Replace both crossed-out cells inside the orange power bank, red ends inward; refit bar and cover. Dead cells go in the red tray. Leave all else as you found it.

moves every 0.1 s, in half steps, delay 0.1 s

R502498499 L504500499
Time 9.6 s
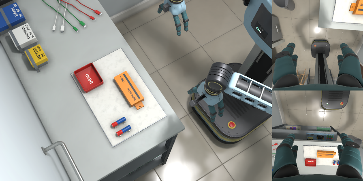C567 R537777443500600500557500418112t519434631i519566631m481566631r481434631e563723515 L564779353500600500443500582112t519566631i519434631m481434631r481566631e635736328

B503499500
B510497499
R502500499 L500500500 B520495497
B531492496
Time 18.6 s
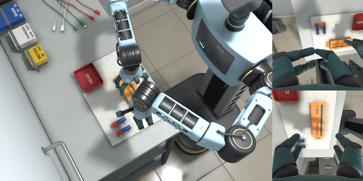C567 R496800381500600500586500552086t519450631i519551631m481551631r481449631e485743457 L503788346483598510465485593000t501499632i519487606m481488606r481512605e579744302

R503530501t500506500i500492500m500492500r500508500 L515578567535550541500e552574461
R503526501t500521497i500469494m500469494r500531494 L515578567537550540500
R503520501t500490499i500514499m500514499r500486499 L515576562538548537500
R501514502 L513570557536544532500
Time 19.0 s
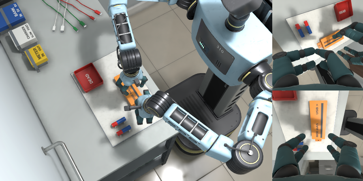C567 R496805381500600500586500552044t519467631i519527631m481527631r481473631e485745457 L504800357468588535498463593000t501499632i519487606m481488606r481512605e587756297

R500510500 L509554544531534523500
R501508502 L507538532522522516500
L504520518513512508500
hold
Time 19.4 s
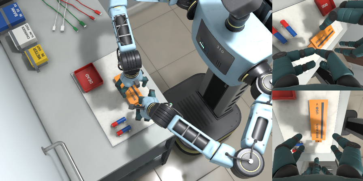C567 R496807381500600500586500552079t519452631i519547631m481547631r481453631e485746457 L506809365466577554520450584000t501499632i519487606m481488606r481512605e590765296

hold
R503498501502500499500
hold
hold
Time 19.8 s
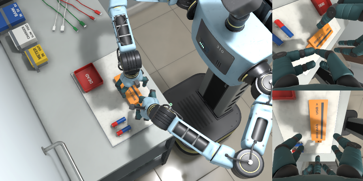C567 R496807381500600500586500552080t519452631i519548631m481548631r481452631e485746457 L506809365466576556521448583000t501499632i519487606m481488606r481512605e590766296

hold
L503500501
hold
L503500503
L503500503
hold
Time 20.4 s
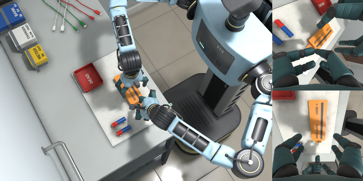C567 R496807381500600501586500552080t519452631i519548631m481548631r481452631e485746457 L506809365466576556521448583000t501499632i519487606m481488606r481512605e591766296

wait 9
R504524499t500504500i500495500m500495500r500505500e499506496 L499528509
R506548498498500501500t500514500i500480499m500480499r500520499e498512494 L497560516
R509572497t500507500i500490500m500490500r500510500 L495588523
R509582497t500497500i500504500m500504500r500496500 L493598523
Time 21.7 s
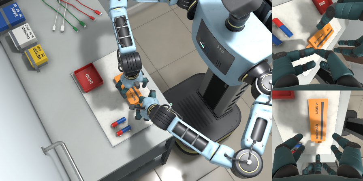C567 R496811381500600500586500552061t519460631i519538631m481538631r481462631e485747456 L506815367466576556521448583000t501499632i519487606m481488606r481512605e589769297

R508582497 L495586521
R506578498 L496568514
R504562499 L501550508
R504544501 L501538504
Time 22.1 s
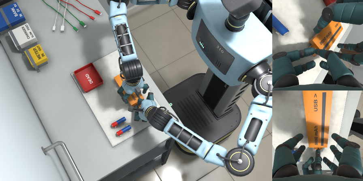C567 R497825380500600500585500552074t519455631i519545631m481545631r481455631e484753453 L504828370466576556521448583000t501499632i519487606m481488606r481512605e587774299

R503524501 L503524501
L503518501
hold
hold
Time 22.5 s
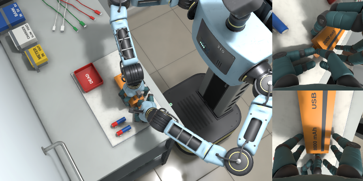C567 R498829380500600500586500552075t519454631i519545631m481545631r481455631e484755453 L504830370465575556522448583000t501501633i519487606m481488606r481512605e587775299

R499500503500502500500 L502516506497502499500
Lt500497499
Lt500496499
hold
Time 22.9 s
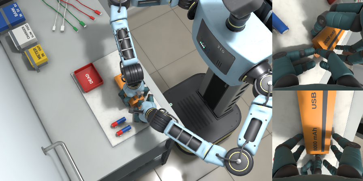C567 R498829380500600500586500551075t519454631i519545631m481545631r481454631e484755453 L504831369465575557522448582000t501502633i519487606m481488606r481512605e587775299

Rt500512500i500489500m500489500r500511500 Lt500496498
Lt500496498
Rt500510500i500489500m500489500r500511500
Rt500511499i500483498m500483498r500517498 Lt500495498
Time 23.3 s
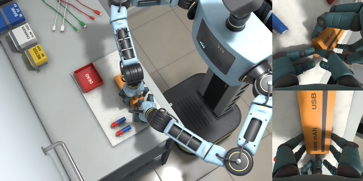C567 R498829380500600500586500551059t519462631i519538632m481538632r481462632e484755453 L504831370465575557523448582000t501501633i519487606m481488606r481512605e587775299

Rt500529492i500457485m500457485r500542485
Rt500544481i500440465m500440465r500560465
R500496500498500501500t500544480i500440463m500439463r500561463 Lt500494498
R501492502496500499500t500543481i500440463
R501488502495500498500r500559464
R501482502495500498500t500542482
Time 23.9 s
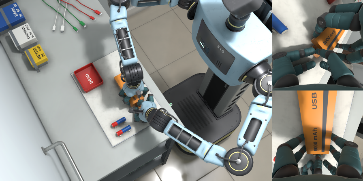C567 R498829380501600498586500551056t519464630i519537631m481537631r481464631e484755454 L504830370465575557523448582000t501501633i519487606m481488606r481512605e587775299

R498482501i500440464m500440464r500559465 Lt500494498
R498482501497500499500 Lt500494498
R498486501
hold
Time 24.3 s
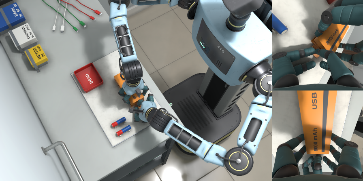C567 R498826380501600497586500551056t519464630i519537631m481537631r481464631e484754456 L504830370465575557523448582000t501500633i519487606m481488606r481512605e587775299

hold
Lt500493497
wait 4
R498500501
hold
hold
R498488501504500499500 Lt501493497
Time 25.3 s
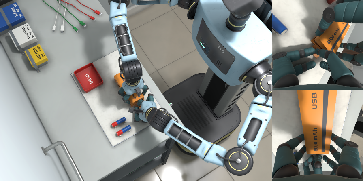C567 R497825380501600497586500551056t519464630i519537631m481537631r481464631e484754456 L504830370465575557523448582000t501500632i519487606m481488606r481512605e587775299

R494478496506500500500
R466472480e503486473
R431474460e505490465
R397486441e508498449
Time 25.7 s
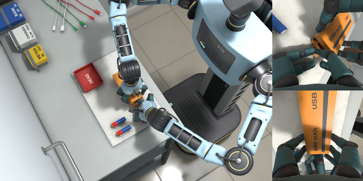C567 R493822378502600500586499551056t519464630i519537631m481537631r481464631e484752453 L504830370465575557523448582000t502500632i519487606m481488606r481512605e587775299

R379502432e511510435
R397530442 Lt500493497
R429554461
R466560480
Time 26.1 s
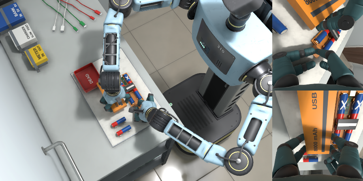C567 R477825368503600500586498551056t519464630i519537631m481537631r481464631e486755443 L504830370466575557523448582000t501500632i519487606m481488606r481512605e587775299

R485552493
R495532498
R498518501
hold
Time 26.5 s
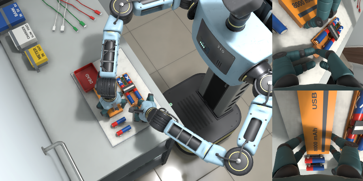C567 R475831367502600500586499551056t519464630i519537631m481537631r481464631e486759441 L504830370465575557523448582000t501500632i519487606m481488606r481512605e587775299

hold
Rt500541483
Lt500492497
Rt500523495i500464489m500464489r500535489
R500500500t499500500i500501500m500501500r500501500
Rt500498500i500502500m500502500r500498500
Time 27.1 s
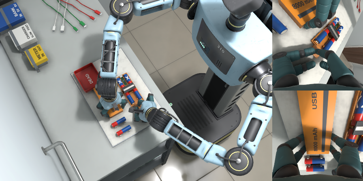C567 R475831367501600500586499551057t519464630i519537631m481537631r481464631e486759441 L504830370465575557523448582000t501500632i519487606m481488606r481512605e587775299

Rt500496500i500504500m500504500r500496500
R499488503t500491500i500508500m500507500r500491500
R499468503t500491501i500508500m500508500r500491500
R506446511495500498500t500495501i500505500m500505500r500494500
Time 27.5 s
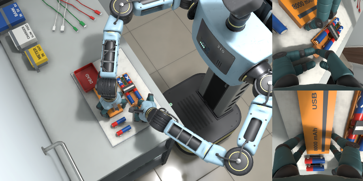C567 R475830367501600499586499551074t519455631i519545631m481545632r481456631e486758441 L504830370465575557523448582000t501500632i519487606m481488606r481512605e587775299

R519434523489500493500i500501500m500501500r500498500
R537440546478500486500e483480593
R557456573465500478500e486490642
R571474590457500473500
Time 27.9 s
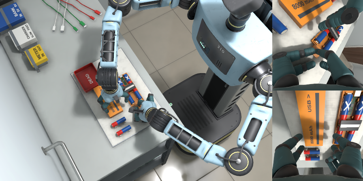C567 R480820373507599489586500551077t519454631i519546631m481546631r481454631e484755454 L504830370465575557523448582000t501500632i519487606m481488606r481512605e587775299

R578486596452500472500
R569494582460500476500
R550502559471500483500
R529506534483498489500
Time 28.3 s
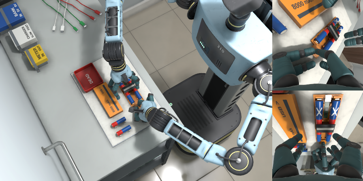C567 R491818386519592467586501551077t519454631i519546631m481546631r481454631e486758479 L504830370465575557523448582000t501499632i519487606m481488606r481512605e587775299

hold
hold
R503502501
hold
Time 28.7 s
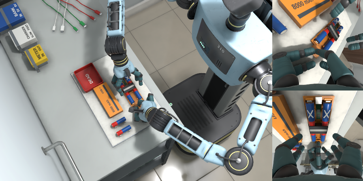C567 R493819388521591464586501552077t519454631i519546631m481546631r481454631e487759483 L504830370465575557523448582000t501499632i519487606m481488606r481512605e587775299

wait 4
R503520497499502498500t500505500i500496500m500496500r500505500
R506538494
R506546494t500505500i500496500
R502538495t500504500i500494500m500494500r500506500
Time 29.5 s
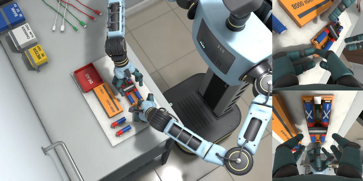C567 R493822387522590463586500551070t519458631i519544631m481543631r481457631e487761482 L504830370465575557523448582000t501499632i519487606m481488606r481512605e587775299

R501524497t500518498i500473496m500473496r500527496
R500512500t500507499i500491499m500491499r500510499
Rt500495500i500505500m500505500r500494500 Lt501493497
Rt500492500i500508500
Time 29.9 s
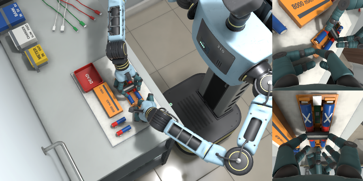C567 R494826387522590463586500551052t519466631i519534631m481528630r481474630e487762482 L504830370465575557523448582000t501499632i519487606m481488606r481512605e587775299

R500502500502500499500i500508500
Rt500498500i500503500 Lt500493497
hold
Rt500501500
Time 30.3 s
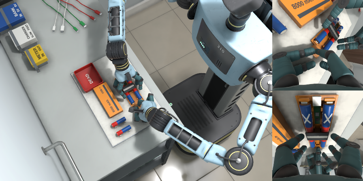C567 R494827387522591464586499551067t519458631i519541631m481540631r481460631e487762481 L504830370466575557523448582000t501499632i519487606m481488606r481512605e587775299

Rt500505500i500495500m500495500r500505500
Rt500505500
Rt500505500i500495500r500505500
Rt500505500i500495500m500495500r500505500
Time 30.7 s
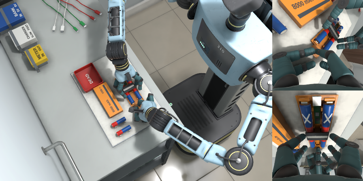C567 R494827387522591464586499551059t519463631i519538631m481536631r481464631e487762481 L504830370466575557523448582000t501500632i519487606m481488606r481512605e587775299

Rt500505500i500495500r500504500
Rt500502500i500497500
Rt500505500i500491499m500492499r500508499
Rt500509498i500484497m500486497r500514497
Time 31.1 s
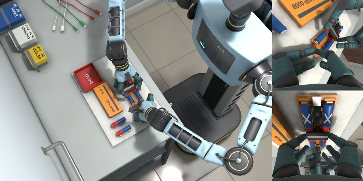C567 R494827387522591464586499551053t519466631i519535631m481531631r481469631e487762481 L504830370466575557523448582000t501500632i519487606m481488606r481512605e587775299

R500492500t500511498i500482496m500485496r500515496
R500480500t500514498i500480496m500486497r500513497
R495466510t500511499i500484498m500496500r500504500
R485456531t500508499i500488498m500503501r500497501e509478533
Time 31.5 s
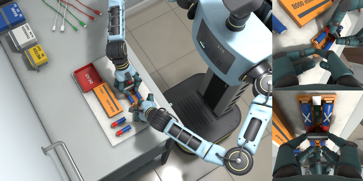C567 R494825387522591464586499551051t519467631i519534631m481516628r481483628e487762481 L504830370466575557523448582000t501500632i519487606m481488606r481512605e587775299

R468460562t500506499i500490499m500508502r500493502e522480558 Lt500493497e495502504
R452476595t500505500i500491499m500508502r500492502
R441496616t500504499i500493499m500507501r500493501
R436510628t500504500m500505501r500495501
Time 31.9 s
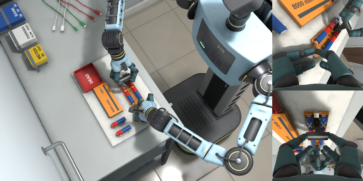C567 R487819399522591464586500551052t519467631i519535631m481524630r481476630e492759493 L504830370465575557523448582000t501500632i519487606m481488606r481512605e587775299

R445526610t500504500i500494500r500496501
R461542577t500503500m500503501
R478550541t500504499i500493499m500501500r500499500
R491542516r500501500
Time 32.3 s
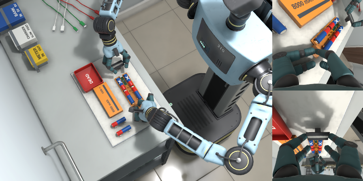C567 R480824414522590464586499551052t519467631i519535631m481527631r481473631e498761502 L504830370466575557523448582000t501499632i519487606m481488606r481512605e587775299

R498528505t500505500i500491499m500498500r500502500 Lt500494498
Rt500507499i500489498m500495499r500505499
Rt500508499i500487498m500494499r500506499
Rt500507499i500489499m500497499r500503499
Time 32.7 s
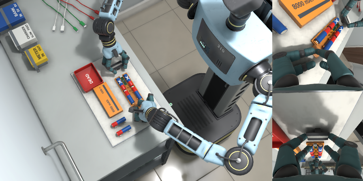C567 R480828415522591464586499551051t519467631i519534631m481524630r481476630e498762502 L504830370466575557523448582000t501500632i519487606m481488606r481512605e587775299

Rt500505499i500491499m500501500r500499500
Ri500493499m500504500r500496500
Rt500504500m500504501r500496501
Rt500499501i500499501m500508502r500491502
Rt500490502i500508502m500516503r500481504
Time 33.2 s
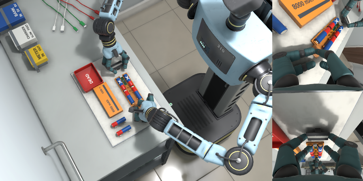C567 R480828415522591464586499551052t519467631i519535631m481526630r481474630e498762502 L504830370465575557523448582000t501500632i519487606m481488606r481512605e587775299

Rt500476501i500522501m500530502r500468502
Rt500472499i500525500m500530500r500468499
Ri500520499m500522499r500479498
Rt500490499i500514498m500515498r500487498
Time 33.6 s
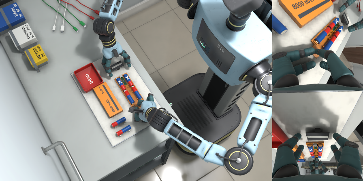C567 R480828415522591464586499551099t519441632i519556633m481555633r481443633e498762502 L504830370465575557523448582000t501500632i519487606m481488606r481512605e587775299

Rt500496499
Rr500497499
R500496500t500505499i500495499m500496499r500505499 L503514501t501494497
R501476497t500512500i500489499m500488499r500512499 L503496501
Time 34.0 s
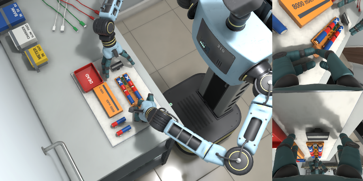C567 R480828415522591464586499551112t519435631i519565631m481566632r481434632e498762502 L504830370465575557523448582000t501500632i519487606m481488606r481512605e587775299

R506456492t500512500i500489499 L501474504
R525448468501500502500t500512500i500489500m500489500r500511500 L498454513
R547454441503500503500t500512498i500488500m500489500r500512500e474484469 L496442531500500500500t500498499
R567472419506498504500t500512492i500487494m500488496r500512495 L492458562t499504502
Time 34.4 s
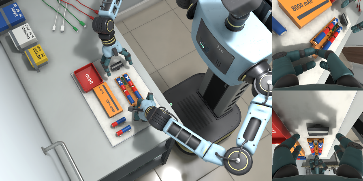C567 R481822412522591464586500551085t519450631i519552631m481552631r481448631e497760501 L504826371466576556522449583000t502494630i519487606m481488606r481512605e586773299

R572490414506500504500t500515485i500488489m500489491r500512490 L488484587t499505502
R557506432504500505500t500515484i500483483m500484484r500517483 L486512577e445502532
R537514455t500512487i500486485m500485484r500515484 L492530549t500502501
R522512478501500502500t500509492i500489489m500488487r500511488 L499536522
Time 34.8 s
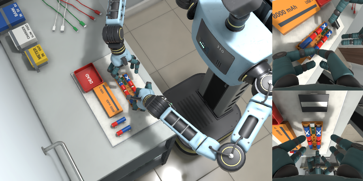C567 R491820400519593467586500551048t519470615i519533619m481535621r481466620e491759492 L502824383467576556522448583000t501499632i519487606m481488606r481512605e578772303

Rt500508496i500492493m500492491r500508492 L503534508
Ri500492496m500492495r500508496 L504524501
R502502499t500504499i500492498m500492498r500508498 L504516499
Rt500504499i500499499m500498499r500501499
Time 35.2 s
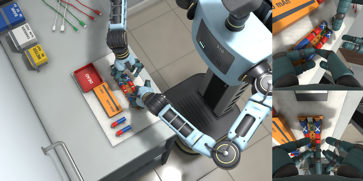C567 R493821398519593468586500551028t519479609i519523610m481523610r481477610e491760491 L502828384466575556522448583000t502501633i519487606m481488606r481512605e577774304

Rt500506498i500497497m500497497r500503497
Rt500501500i500498499m500498499r500502499 Lt499498499
Rt500501499i500494498m500494498r500506498 Lt499497499
Rt500498501i500499501m500498501r500501501
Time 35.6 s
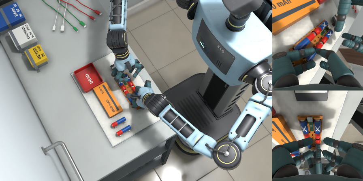C567 R493822398519593468586500551020t519483608i519519608m481520608r481481608e491760491 L502828384466575557522448582000t502502633i519487606m481488606r481512605e578774304

Lt499496498
Rt500499501
Lt499496498
Lt499496498
Lt499495498
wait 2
R501518497
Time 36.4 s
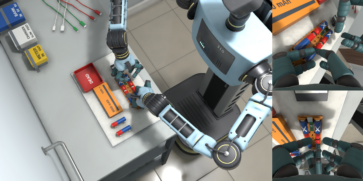C567 R493822398519593467586500551021t519481609i519518609m481518609r481481609e491760491 L501828384465575557523448582000t501501633i519487606m481488606r481512605e577774304

R504538494 Lt499494497
R504554494
R505556496
R503546497
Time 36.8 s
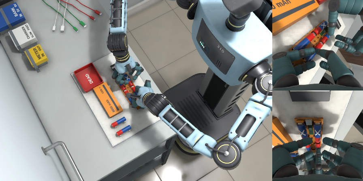C567 R493829397519593468586500551021t519481609i519518609m481518609r481481609e490762489 L502828384465575557523448582000t501501633i519487606m481488606r481512605e577774304

R502532499500500500500 Lt499494497
R500518500
hold
hold
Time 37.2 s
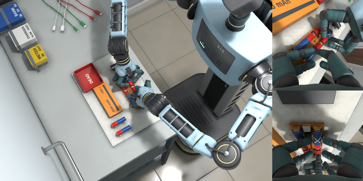C567 R493833397519593467586500551021t519482609i519518609m481518609r481481609e490764489 L502828384465575557523448582000t501500632i519487606m481488606r481512605e577774304

Lt499493497
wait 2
Rt500505500i500495500m500495500r500505500
hold
Rt500505500i500495500m500495500r500505500
Rt500499500i500499500m500495500r500505500
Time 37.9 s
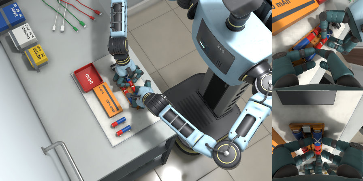C567 R493833397519593468586500551014t519486609i519515609m481514609r481485609e490764489 L502828384465575557523448582000t501500633i519487606m481488606r481512605e577774304

Rt500499500m500495500r500505500
Ri500500499m500495500r500505500
Rm500495500r500505500 Lt500493496
Rm500495500r500505500
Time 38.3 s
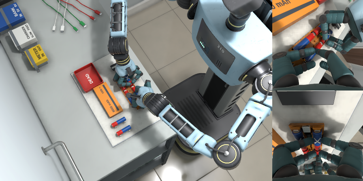C567 R493833397519593468586500551014t519485609i519515609m481509609r481491609e490764489 L502828384465575557523448582000t501500633i519487606m481488606r481512605e577774304

Rm500498500r500503500 Lt499492496
Rt500508494i500488492m500490491r500510491
Rt500515487i500478480m500481479r500519479 Lt499491496
Rt500513490i500481484m500483482r500517482 Lt499492497
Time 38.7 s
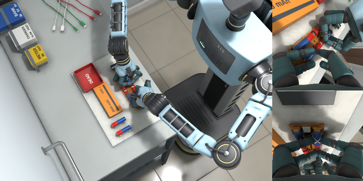C567 R493833397519593468586500551008t519488607i519512607m481505608r481495608e490764489 L502828385466575557523448582000t501500632i519487606m481488606r481512605e577774304

Ri500482485m500483484
Rt500511492i500483487m500485486r500515486
Rt500509495i500487491m500488490r500512490
Rt500508495m500489491r500511491
hold
Rt500510493i500484487m500486487r500514487
Rt500513490i500481483m500482482r500517483 Lt500492496
Rt500514488i500479480m500481479r500519480
R501500497i500479479m500481479r500519479
Rt500515487i500478478m500480478r500520478e498494494
R501498497
Rt500514489i500480481m500482481r500518481
